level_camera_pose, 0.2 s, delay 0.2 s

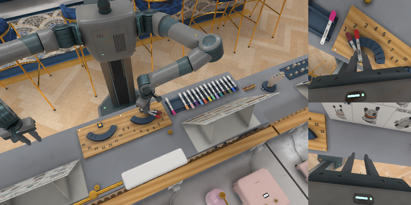R -583 954 379, 0 100 0, -92 0 -40, 38. L -37 1033 598, 0 100 0, -45 0 -89, 17. Base. Camera 1067, 1 85 53, 100 -1 0
R354739345500600500408500460038 L491758400500600500455500411017 B500500500

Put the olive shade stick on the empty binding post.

L500749404500600500452500412017
